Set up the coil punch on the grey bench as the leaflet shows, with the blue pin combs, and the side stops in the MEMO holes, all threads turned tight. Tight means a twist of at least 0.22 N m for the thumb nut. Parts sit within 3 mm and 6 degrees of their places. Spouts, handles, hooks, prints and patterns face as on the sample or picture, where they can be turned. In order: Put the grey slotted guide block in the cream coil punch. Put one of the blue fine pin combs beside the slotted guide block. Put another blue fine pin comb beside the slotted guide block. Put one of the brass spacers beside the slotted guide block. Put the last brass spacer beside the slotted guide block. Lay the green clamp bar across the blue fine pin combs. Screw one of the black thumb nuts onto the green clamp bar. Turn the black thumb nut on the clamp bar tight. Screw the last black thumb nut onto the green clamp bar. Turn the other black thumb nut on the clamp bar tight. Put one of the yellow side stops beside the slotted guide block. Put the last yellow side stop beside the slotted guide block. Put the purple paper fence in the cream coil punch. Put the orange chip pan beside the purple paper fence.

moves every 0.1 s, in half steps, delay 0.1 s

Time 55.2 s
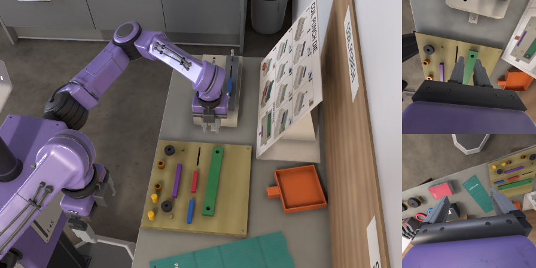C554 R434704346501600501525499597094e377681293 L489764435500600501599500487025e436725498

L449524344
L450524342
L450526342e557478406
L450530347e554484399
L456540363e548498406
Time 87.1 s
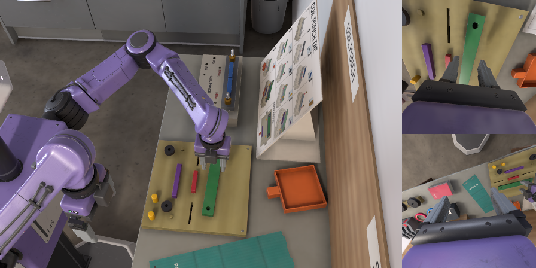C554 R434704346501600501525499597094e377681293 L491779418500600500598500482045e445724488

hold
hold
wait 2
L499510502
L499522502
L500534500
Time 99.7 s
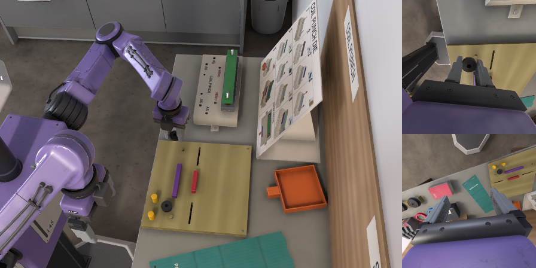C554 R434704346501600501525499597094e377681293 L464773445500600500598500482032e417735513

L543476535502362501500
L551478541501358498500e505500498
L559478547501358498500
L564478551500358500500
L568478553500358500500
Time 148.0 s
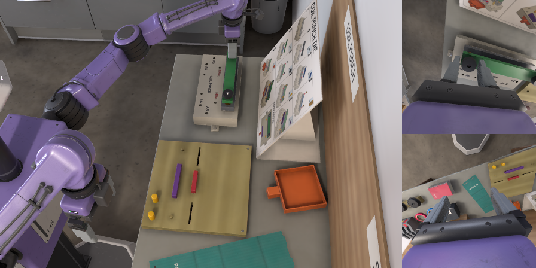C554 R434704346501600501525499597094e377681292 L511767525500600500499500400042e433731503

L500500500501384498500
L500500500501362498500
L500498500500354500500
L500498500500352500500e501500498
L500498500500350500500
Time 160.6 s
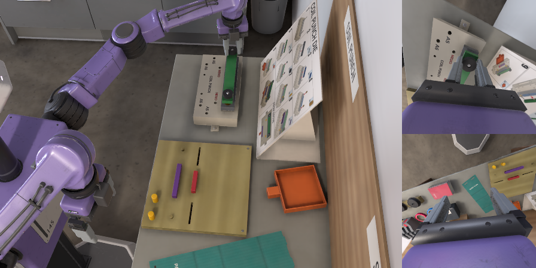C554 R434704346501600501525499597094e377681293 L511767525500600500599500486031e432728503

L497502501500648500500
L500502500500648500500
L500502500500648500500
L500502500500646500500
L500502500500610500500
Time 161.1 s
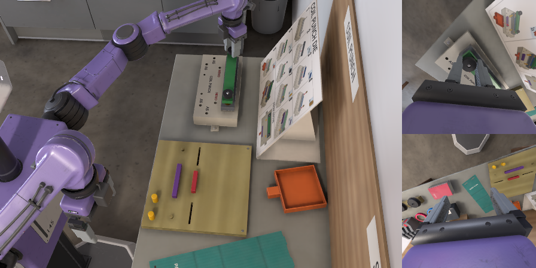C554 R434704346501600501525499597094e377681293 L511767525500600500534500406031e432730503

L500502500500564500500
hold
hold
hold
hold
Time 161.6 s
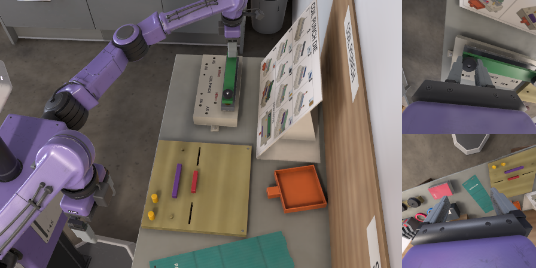C554 R434704346501600501525499597094e377681293 L511767525500600500496500400031e432730503

L500502500500500500510
hold
hold
hold
L498498499500480500500
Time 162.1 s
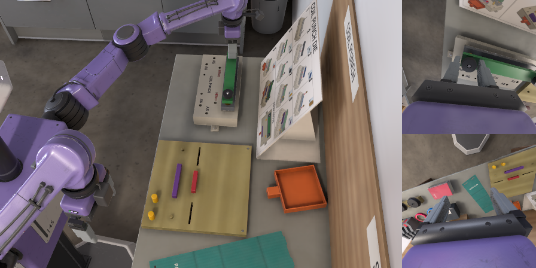C554 R434704346501600501525499597094e377681293 L511767525500600500496500400041e432730503

L498498499500436500500
L500498500500392500500
L501500498500364500500e500498500
L501500498500354500500
L500500500502352501500
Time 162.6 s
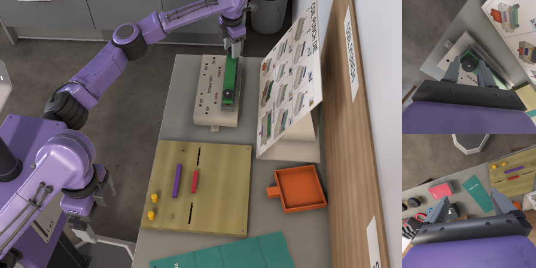C554 R434704346501600501525499597094e377681293 L511767525500600500562500422041e432730503

L500498500502352501500
L500498500500352500500
L500498500500350500500
L500500500500350500500e501494498
L500500500500350500500
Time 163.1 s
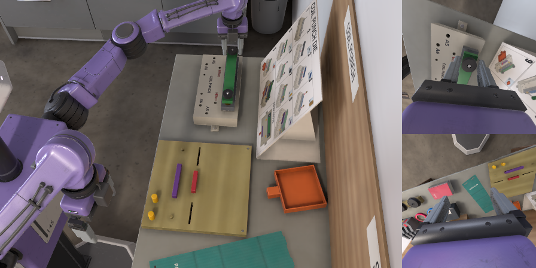C554 R434704346501600501525499597094e377681293 L511767525500600500598500519041e432727503

L501500498500352500500
L501500498500352500500
L498498499500352500500
L497498501500350500500e500494500
L500500500500350500500
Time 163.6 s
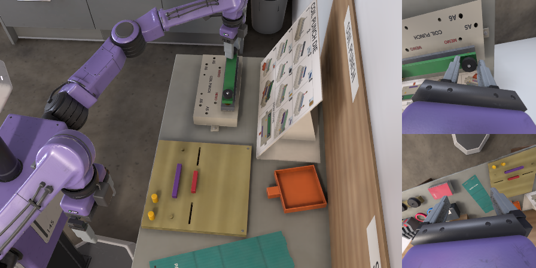C554 R434704346501600501525499597094e377681293 L511767525500600500528500596041e431726502

L500500500500350500500
L500500500500352500500
L500498500500352500500
L498498499500352500500e501492498
L500498500500350500500
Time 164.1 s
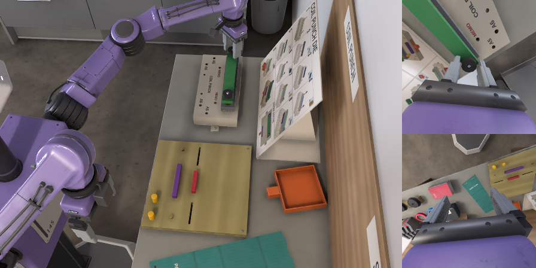C554 R434704346501600501525499597094e377681293 L511767525500600500428500570041e431723501

L500500500500350500500
L499500502500350500500
L498500499501352498500e497488501
L498500499501370498500
L498500499500414500500
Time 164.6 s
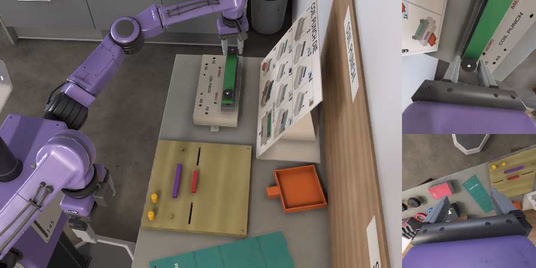C554 R434704346501600501525499597094e377681293 L511767525500600500405500470041e431721501

hold
hold
hold
hold
L500498500500500500460
hold
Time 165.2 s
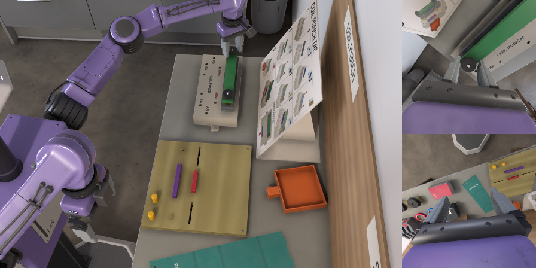C554 R434704346501600501525499597094e377681293 L511767525500600500412500453041e431720501

hold
hold
L500500500500504500500
L501500498500540500500
L501500498500586500500
L501500498500624500500
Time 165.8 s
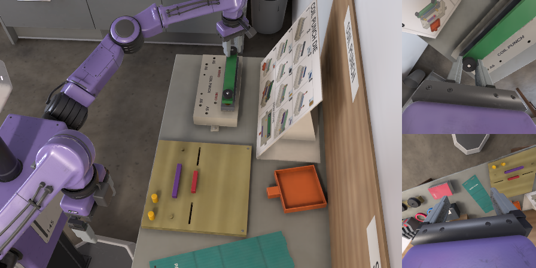C554 R434704346501600501525499597094e377681293 L511767525500600500407500464032e432721501

L499500497500642500500e498516508
L498500499500648500500
L498500499500648500500
L498500499500648500500
L498500499500648500500
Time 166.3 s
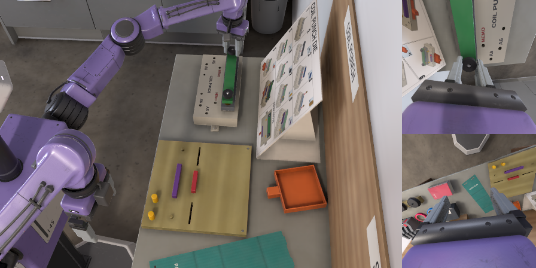C554 R434704346500600501525499597094e377681293 L511767525500600500421500561032e431723502

L498500499500650500500e502516505
L498500499500650500500
L498500499500650500500
L498500499500648500500
L498500499500648500500
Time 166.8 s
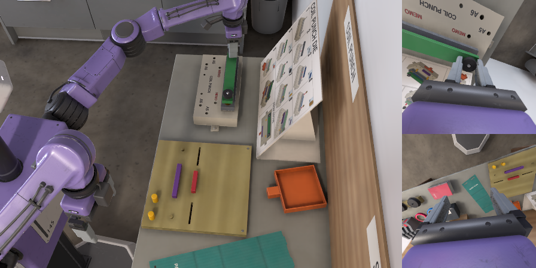C554 R434704346501600501525499597094e377681293 L511767525500600500518500598032e431726502

L498500499500648500500
L498500499500650500500e503512504
L498500499500650500500
L498500499500650500500
L498500499500648500500
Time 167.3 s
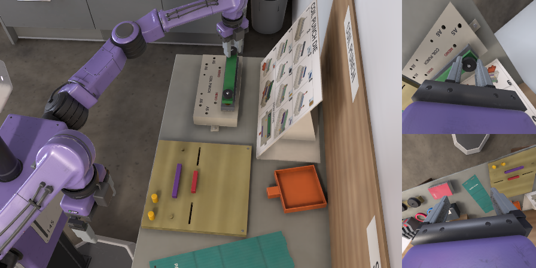C554 R434704346501600501525499597094e377681293 L511767525500600500596500529032e431728503

L498500499500648500500
L498500499500648500500
L498500499500650500500e504514502
L498500499500650500500
L500500500500650500500
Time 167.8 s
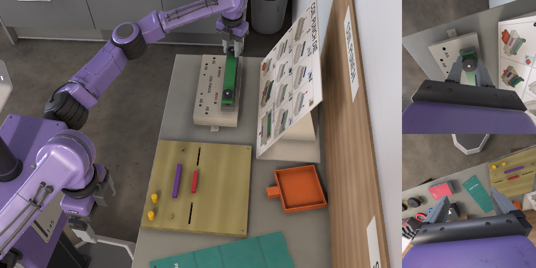C554 R434704346501600501525499597094e377681293 L511767525500600500570500429032e432730503

L500500500500646500500
L500500500500610500500
L500500500500562500500
hold
hold
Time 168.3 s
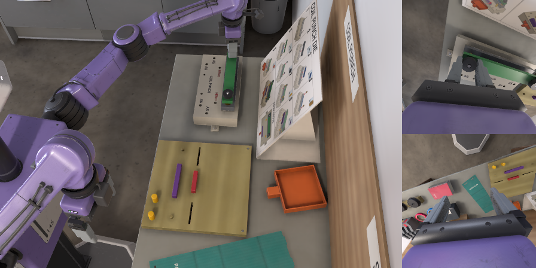C554 R434704346501600501525499597094e377681293 L511767525500600500498500400032e432731503

hold
hold
L500500500500500500510
hold
hold
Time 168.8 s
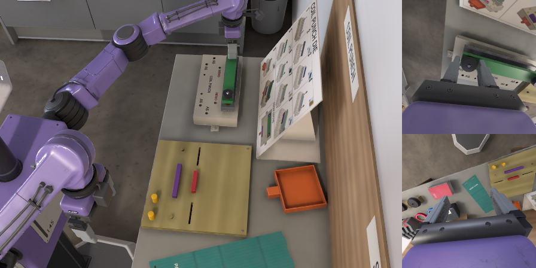C554 R434704346501600501525499597094e377681293 L511768525500600500496500400042e432731503

hold
L498500499500482500500
L498500499500438500500
L498500499500394500500
L500498500500364500500
L501498498500354500500e498496499
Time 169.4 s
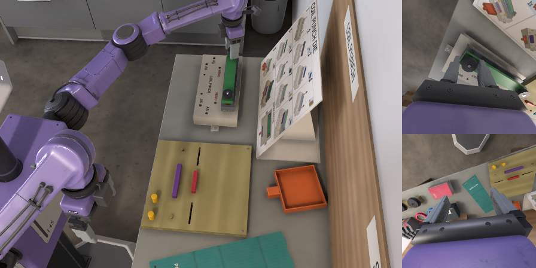C554 R434704346501600501525499597094e377681293 L511768525500600500544500410042e432730503

L501498498500352500500
L500500500500352500500
L500500500500350500500
L500500500500350500500
L500498500500350500500
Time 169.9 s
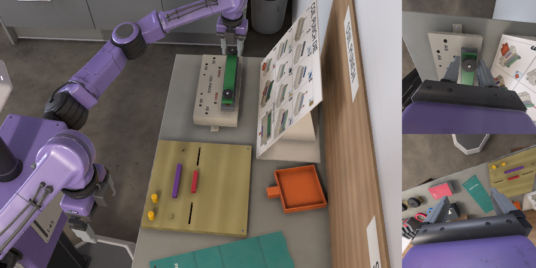C554 R434704346501600501525499597094e377681293 L511768525500600500600500498042e431728503

L500498500500352500500e503496499
L500498500500352500500
L500500500499352502500
L500500500500350500500
L500500500500350500500
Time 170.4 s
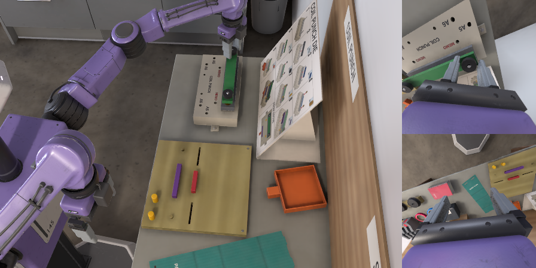C554 R434704346501600501525499597094e377681293 L511768525500600500548500587042e431726502

L500498500500350500500
L498498499500352500500e501492498
L500500500500352500500
L500500500500352500500
L500500500500350500500
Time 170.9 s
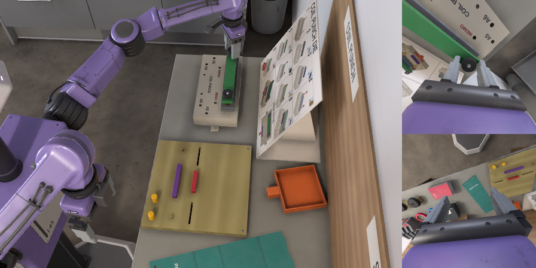C554 R434704346501600501525499597094e377681293 L511768525500600500445500583042e431724502

L500498500500350500500e500490496
L498498499500350500500
L498498499500352500500
L500500500500352500500
L500500500501370498500e498492499
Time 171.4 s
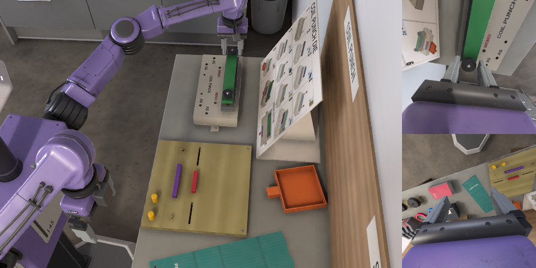C554 R434704346501600501525499597094e377681293 L511767525499600500401499489042e432721501

L500500500501414498500
hold
L500498500500486500500
hold
hold
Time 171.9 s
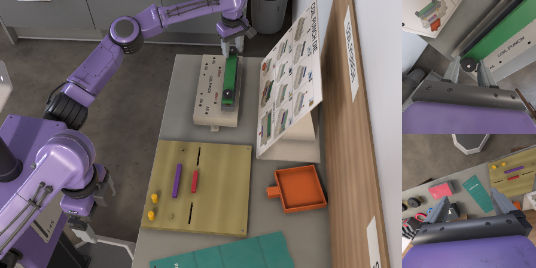C554 R434704346501600501525499597094e377682293 L511767525500600500412500453042e431721501

L500500500500500500460
L500500500500502500460
L498500499500502500467
hold
L498500499500502500500
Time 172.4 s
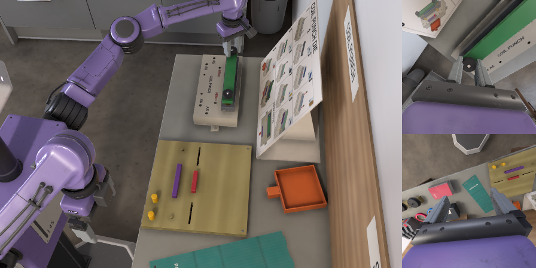C554 R434704346501600501525499597094e377682293 L511767525500600500411500454030e431721501

L500500500500534500500
L500500500500576500500
L500500500500610500500
L500500500500624500500
L500500500500630500500
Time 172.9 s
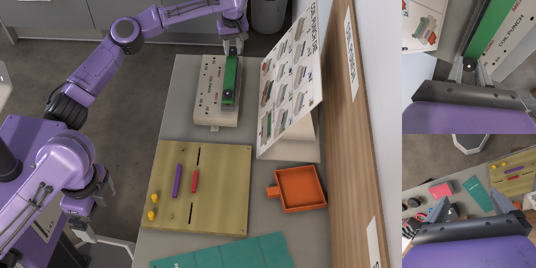C554 R434704346501600501525499597094e377682293 L511767525500600500400500504030e431722501

L500500500500630500500e499516506
L500500500500632500500
L498500499500632500500
L498500499500632500500
L498500499500630500500
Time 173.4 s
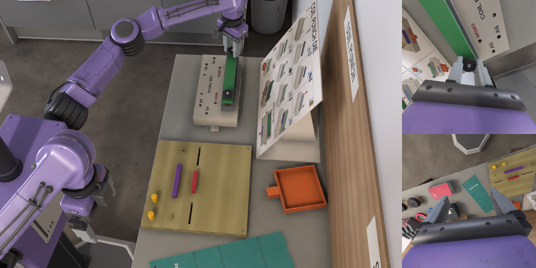C554 R434704346501600501525499597094e377681293 L511767525500600500447500585030e431724502

L498502499500630500500
L499502497500630500500
L499502497500632500500e505514504
L499502497499632502500
L498502499500632500500
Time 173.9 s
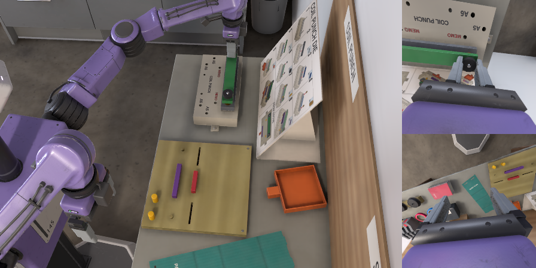C554 R434704346501600501525499597094e377681293 L511767525500600500538500592030e431726503

L498502499500632500500
L498502499500630500500
L498502499500630500500
L498502499500630500500
L498502499500632500500e501512503
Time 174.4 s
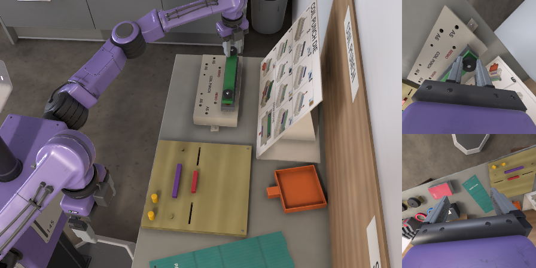C554 R434704346501600501525499597094e377681293 L511768525500600500598500522030e431728503

L498502499500632500500
L498502499500630500500
L498502499500622500500
L498502499500610500500
L498502499500592500500
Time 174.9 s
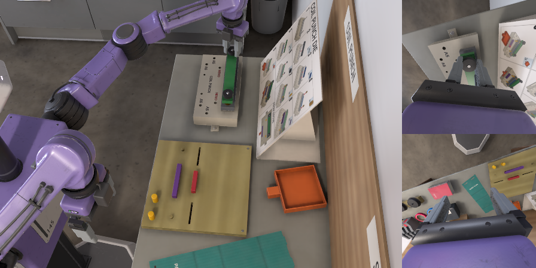C554 R434704346501600501525499597094e377681292 L511768525500600500577500436030e432729503

L498502499500576500500
L498502499500562500500
L498502499500550500500
L498502499500534500500
hold
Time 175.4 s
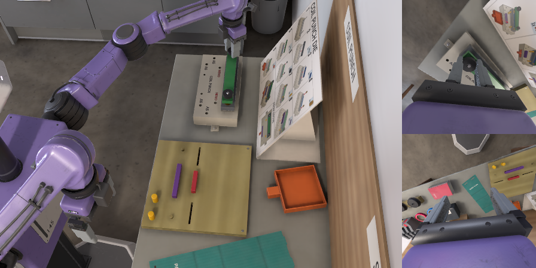C554 R434704346501600501525499597094e377681292 L511768525500600500544500410030e432730503

hold
hold
hold
L500500500500500500500
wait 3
L500500500500500500511
hold
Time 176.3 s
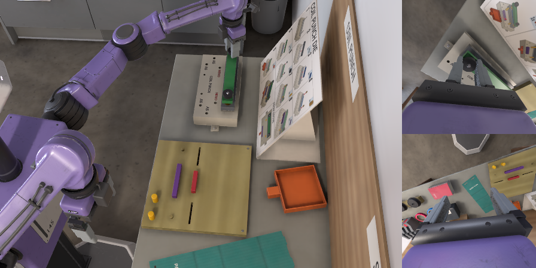C554 R434704346501600501525499597094e377681293 L511768525500600500542500409030e432730503

hold
hold
L498496499
L497482496500502500500
L495468488500504500500
L483454463
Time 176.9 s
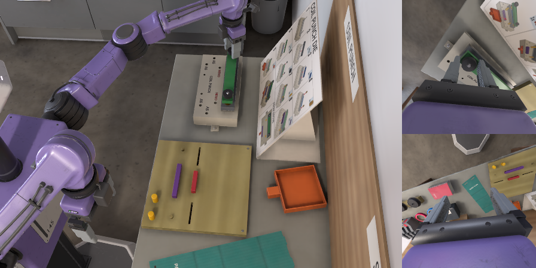C554 R434704346501600501525499597094e377681293 L511766525500600500541500409041e432729503

L467452435500492500500
L456464412500458500500
L447484398500424500500
L439502383499408502500
L434512370499408502500
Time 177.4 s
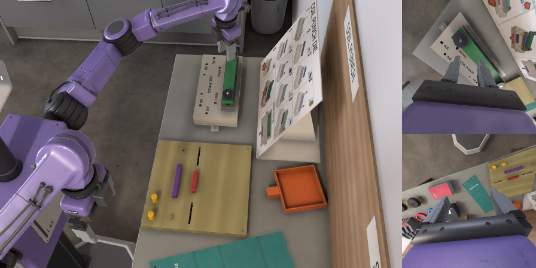C554 R434704346501600501525499597094e377681293 L503759510501600501563500422041e422730510

L432516362497412501500
L429516358497416501500
L427516358497418501500
L427516358498418504500
L428516360498416504500
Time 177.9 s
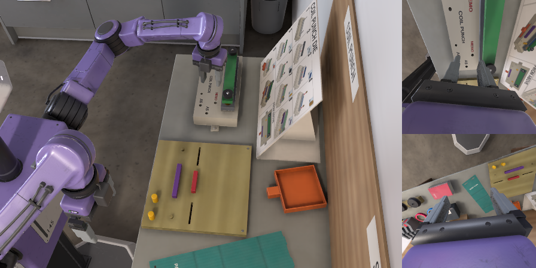C554 R434704346500600501525499597094e377681293 L489762481501600501596499474041e416734513

L428516360498416504500
L429516358497418501500e516482490
L427516358497418501500
L427516358497418501500
L429514358497416501500
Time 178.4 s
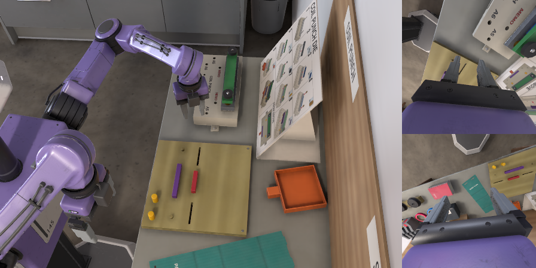C554 R434704346501600501525499597094e377681293 L474765452501600501594499533041e419729511

L429516358497418501500
L429516358499418502500e547420445
L429516358497418501500e550416429
L430516361497414501500e550414415
L434518372497406501500e540414408
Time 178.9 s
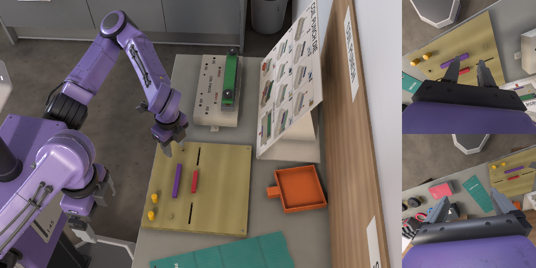C554 R434704346501600501525499597094e377681293 L460768423501600501559499580041e429712498

L439522383497406501500e533418405
L449532399497432501500e531438410
L458542417e532462420
L472542444e529486445
L485536468
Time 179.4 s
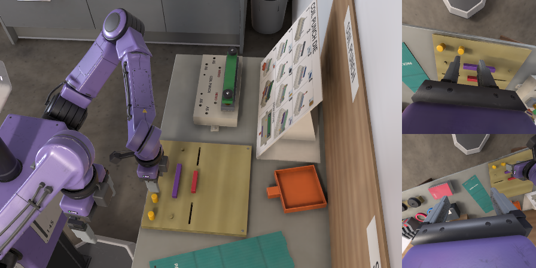C554 R434704346501600501525499597094e377681293 L449775401500600501514499599041e436700480

L493524488
L497516496
hold
hold
hold
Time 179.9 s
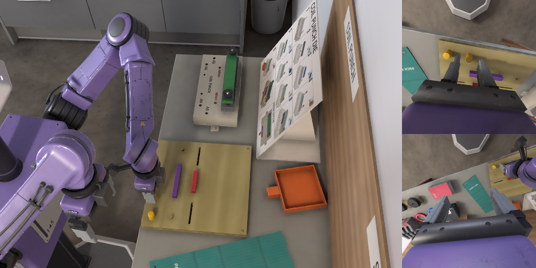C554 R434704346501600501525499597094e377681292 L447779398500600500514500599041e438700478

hold
hold
L500510500500500500489
L498520499
L498532499
L498536499
